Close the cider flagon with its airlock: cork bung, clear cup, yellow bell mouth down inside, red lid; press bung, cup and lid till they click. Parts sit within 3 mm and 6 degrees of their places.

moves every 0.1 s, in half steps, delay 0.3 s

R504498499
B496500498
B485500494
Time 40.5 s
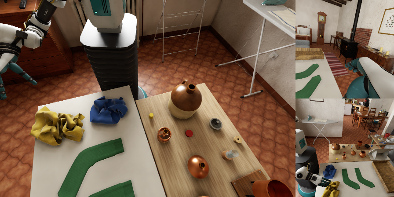C558 R382615331537578450465462414096t515488623i521606624m504606625r487607622l472604602e347623444

B471501489
B459502484
B449502480
B442503477
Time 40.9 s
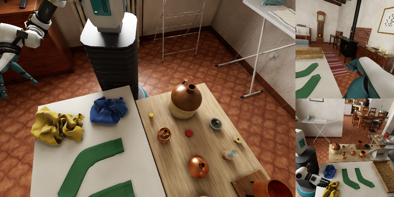C558 R381616335537579451464463414096t515488623i521606624m504606625r487607622l472604602e347623448

B441503476
B444503477
B450502480
B458502483
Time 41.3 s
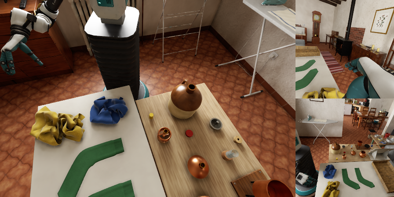C558 R375615365533578448459462417096t515488623i521606624m504606625r487607622l472604602e347622476

B471501488
B485501494
hold
hold
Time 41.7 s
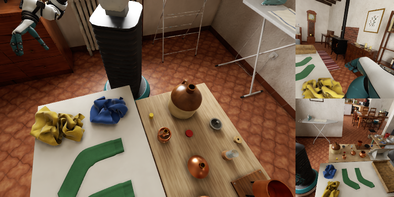C558 R371615391530578446454462420096t515488623i521606624m504606625r487607622l472604602e351623504

hold
hold
hold
hold
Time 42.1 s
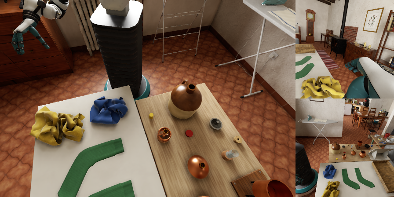C558 R371615391530579446453463420096t515488623i521606624m504606625r487607622l472604602e352624508

hold
hold
hold
Rm500498500
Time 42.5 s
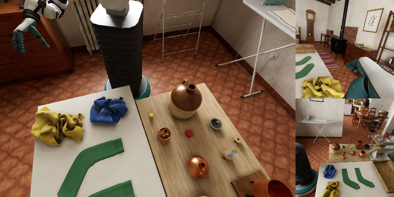C558 R371615392530578446453462420096t515488623i521606624m504606625r487607622l472604602e352623509

Ri498500500m500481499r500489501l500498501
Ri496500500m500456485r500458494l502476507
Ri495500500m502445462r502437467l506446496
Rm502459456r503449447l507439468
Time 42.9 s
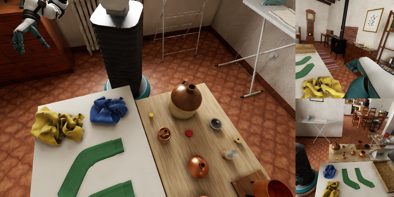C558 R371615392530578446453462420096t515488623i521606624m504605625r487606622l472604602e352623509

Ri498500500m502482469r502477457l505461455
Rl501489465
Rm500499494r500500496l500501484
Rm500500495r500500498l500501494
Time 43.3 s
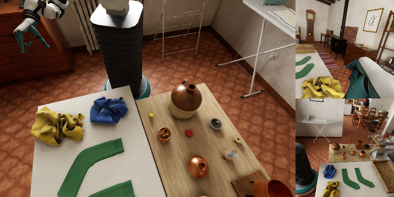C558 R371615392530578446453462420072t515488623i516604624m506545585r490540580l478541587e352623509

Rr500501495l501500497 B500501500
Rr500501496 B499505500
Rr500500498 B499510500
Rr500500499 B499515500
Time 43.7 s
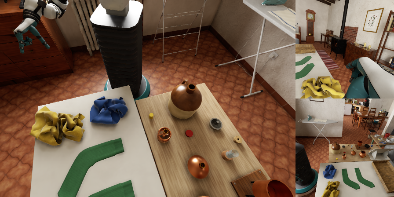C558 R371615392530578446453462420072t515488623i515605624m506544575r490540570l478539561e352623509

B499520500
B498525500
B498529500
B498534500
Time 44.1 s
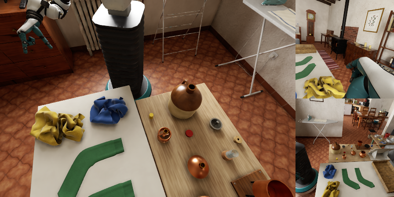C558 R376615392530578446453462420072t515488623i515606624m506544574r490540566l479539560e356623508

B497538500
B496542500
B496546500
B497549500
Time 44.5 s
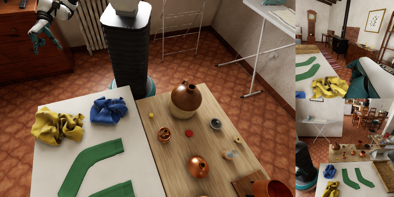C558 R389615391530578446453462420072t515488623i515606624m506544574r490540566l479539560e369623507

B496554501
B496557501
B496558500
B496561500
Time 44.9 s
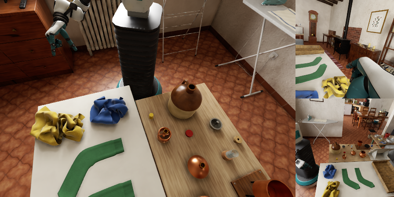C558 R410615390530578446453462420072t515488623i515606624m506544574r490540566l479539560e388623506

B495564500
B495564500
B495567500
B495568500
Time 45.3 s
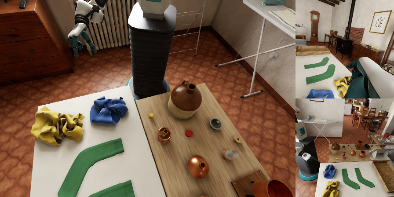C558 R437615388530578446454462420072t515488623i515606624m506544574r490540566l479539560e414623505

B495569500
B495568501
B494570501
B495568500
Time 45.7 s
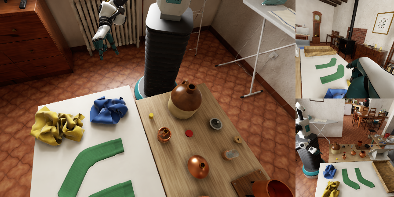C558 R467615386530578446454462420072t515488623i515606624m506544574r490540566l479539560e444623503

B495568500
B495567500
B495566500
B495564500
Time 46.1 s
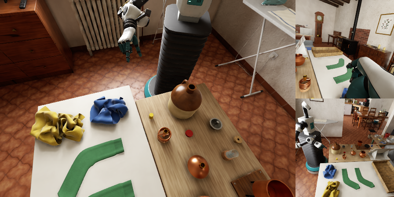C558 R497615384530578446454462420072t515488623i515606624m506544574r490540566l479539560e474623501

B495562501
B496559501
B496556500
B496553500
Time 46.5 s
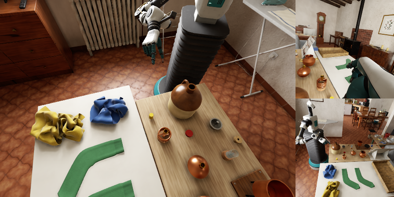C558 R526615382530578446454462420072t515488623i515606624m506544574r490540566l479539560e503623499

B496550500
B496546500
B497543500
B497539500
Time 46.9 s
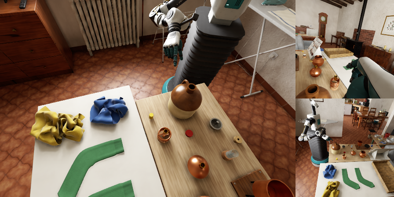C558 R551615381530578446454462420072t515488623i515606624m506544574r490540566l479539560e528623498

B498534500
B498530500
B498525500
B498521500
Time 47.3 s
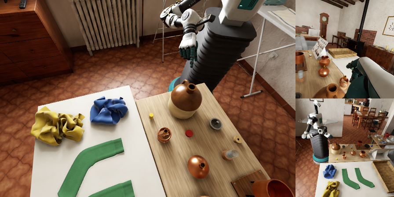C558 R569615380530578446454462420072t515488623i515606624m506544574r490540566l479539560e547623497

B499516500
B499511500
B499506500
hold
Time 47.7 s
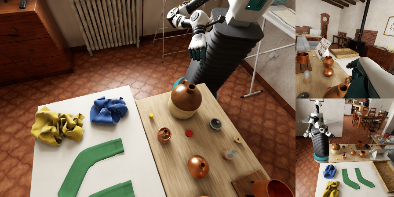C558 R580615379530578446454462420072t515488623i515606624m506544574r490540566l479539560e558622496

hold
hold
hold
hold
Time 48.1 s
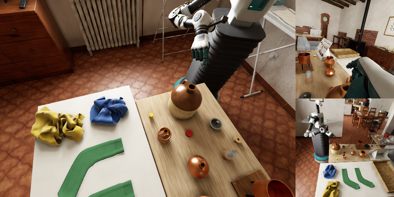C558 R582615379530578446454462420072t515488623i515606624m506544574r490540566l479539560e562622496

R515504482501494496500t500510501i500490501
R525512464500488490500t500512501i500489501
R539520438501482482500t500514501i500487501
R550526419502478478500t500507501i500493501l500500499
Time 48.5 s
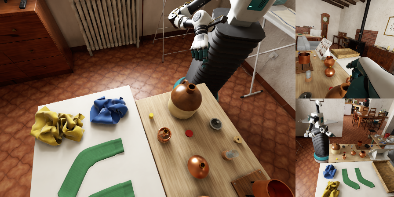C558 R582615379531578446454462419071t515488623i515605624m506544574r490540566l479539560e562623496

R556528408504476478500t501522500i501477500m500500498r500500498l500501498
R557528406505478483500t500509500i500492500m500500499r500500499l500500499
R556526410507482485500t501523498i501479498m500500498r500500498l500500498
R558526413508484487500t499490500i499511500m500500502r500500501l500500501
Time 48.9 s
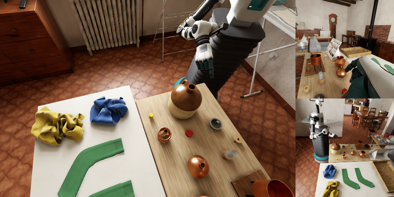C558 R591620366548574452461469413049t515503625i516590626m506544574r490540566l479539559e578636481

R558526413510486488500i499512500
R560526411510488490500t499485500m500500502
R562524413510492492500t500494499
R563524416511494494500
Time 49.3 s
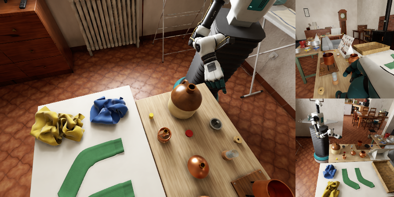C558 R604626347562570464471478407032t515515625i516579626m506543573r490540565l478539558e596639458

R565524418511494496500
R567524420511496498500
R570522423513498498500
R571522427513500498500
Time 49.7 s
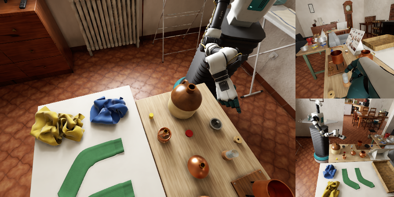C558 R618631329569568475477487403046t515505624i515589626m506544575r490540566l478539559e610632440

R563518440510502500500
R553514454508502499500
R536508470
R523506484504502501500
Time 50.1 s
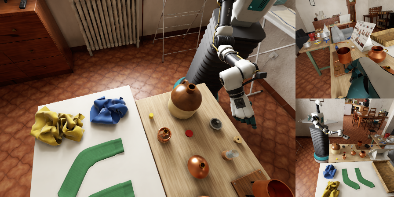C558 R633636314571568483480496402047t515504624i515589626m506544575r490540566l478539559e620620425

R511502494502502500500
hold
hold
hold
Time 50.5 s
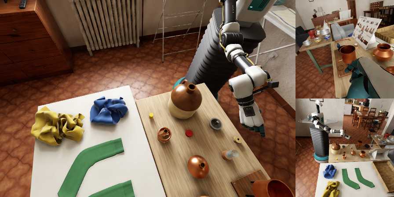C558 R641639308572568485480500402047t515504624i515589626m506544575r490540566l478539559e624611419

hold
hold
R504496503
R506494503
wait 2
R501496504
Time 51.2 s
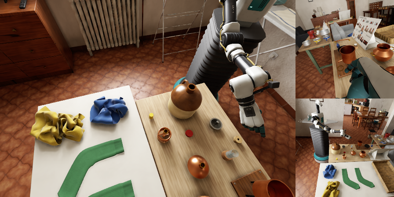C558 R641639308571568485479500402047t515504624i515589626m506544575r490540566l478539559e625610419

hold
R502496502
R502498500
R502508500e498510498
R502522502e500526498
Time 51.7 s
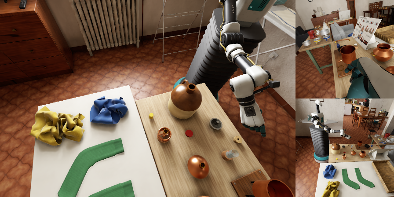C558 R641638308571568485479500402047t515504624i515589626m506544575r490540566l478539559e625611419

R501536504e500544498
R502542502e500550498
R504552503e500554498
R504546501500500500500e501550496
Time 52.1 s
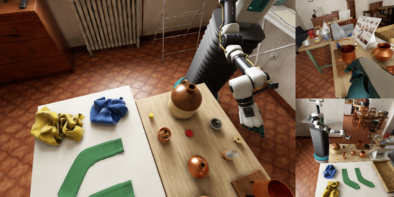C558 R641641308571568485479500402047t515504624i515589626m506544575r490540566l478539559e625613419

R502540500e501550496
R502538502e501552496
R502540502e500552498
R504536503e501550496
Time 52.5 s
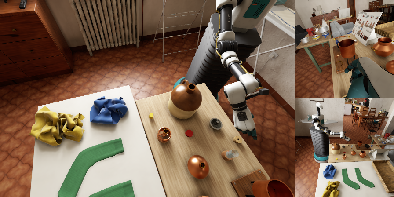C558 R641652308571568485479500402047t515504624i515589626m506544575r490540566l478539559e625624419

R504534503502500500500e501550496
R502536502e501554496
R502542500e501558496
R502546502e501560496
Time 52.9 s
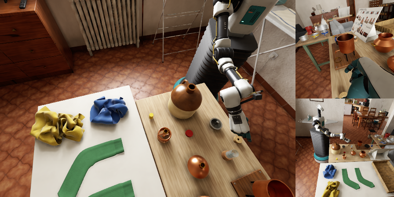C558 R641661308571568485479500402047t515504624i515589626m506544575r490540566l478539559e625635418

R502538502e501558496
R502538502e501558496
R504540503e501560496
R504536501e503560496
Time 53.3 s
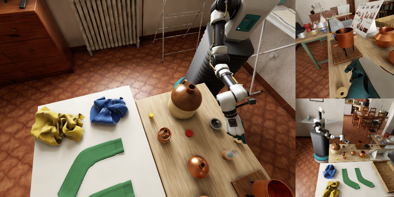C558 R641671308571569486479501402047t515504624i515589626m506544575r490540566l478539559e626648418

R502526500498500500500e503558494
R502516502e501548494
R502502502498500500500e501526496
hold
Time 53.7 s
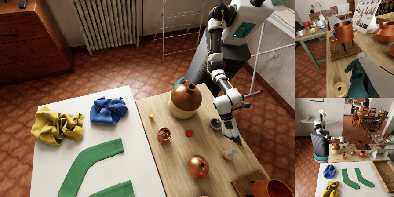C558 R641679308571569485479501402047t515504624i515589626m506544575r490540566l478539559e626661417

hold
R502500502
hold
hold
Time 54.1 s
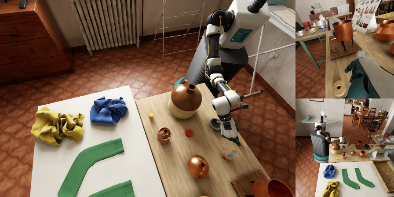C558 R641681308571568484479500402047t515504624i515589626m506544575r490540566l478539559e627667417

R508512499t500506500i500496500
R514524498
R518530499t500506500i500496500
R516528499t500504500i500496500
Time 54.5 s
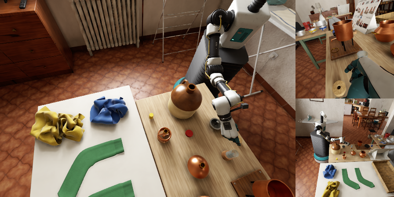C558 R641681308571568485479500402047t515504624i515589626m506544575r490540566l478539559e627667417

R514524498t500504500i500496500
R512518500i500496500
R510512500t500503500i500495500
R508506501t500503500i500495500
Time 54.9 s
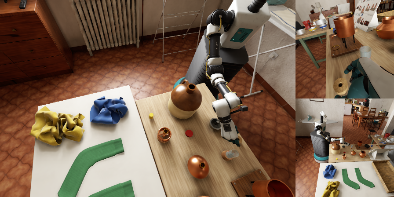C558 R644687307571568485479500402038t515511624i515584626m506544575r490540566l478539559e628667417

R504502501t500504500i500495500
Rt500504500i500494500
Rt500504500i500494500
Rt500504500i500494500
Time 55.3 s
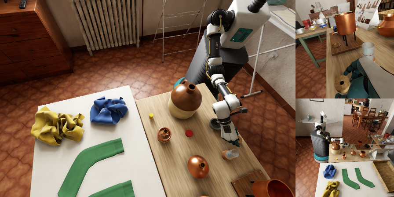C558 R645690307572568485479500402031t515515624i515578626m506544575r490540566l478539559e629668417

Rt500504500i500494500
R502496502t500503500i500496499
R502490502t501509498i501490497m500500498r500500498l501500498
R501480504t501516497i502484496m500500497r500500497
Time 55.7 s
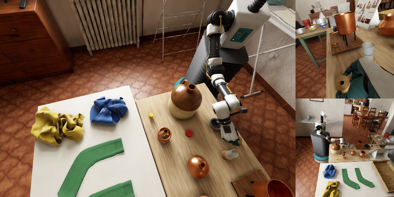C558 R645690307571568485479500402024t515519624i515572626m506543574r490540566l478539559e629667417

R490466510500502500500t501518496i502484496m500500497l501500497
R476456522500504500500t501518496i502483496m500500497r500500497
R457446535500508500500m500500497r500500497l501500498
R444434545500510500500m500500497l501500498
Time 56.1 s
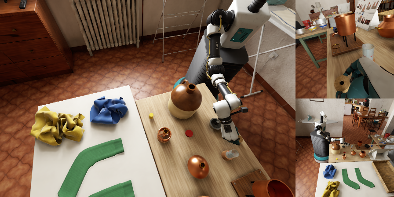C558 R645688307571568484479500402022t515520624i515570625m506544572r490540564l479539558e629667417

R437430550500512500500m500500497r500500497l500500498
R435426550500512500500
R437426550500512500500m500500497r500501497l500500498
R437424550500514500500
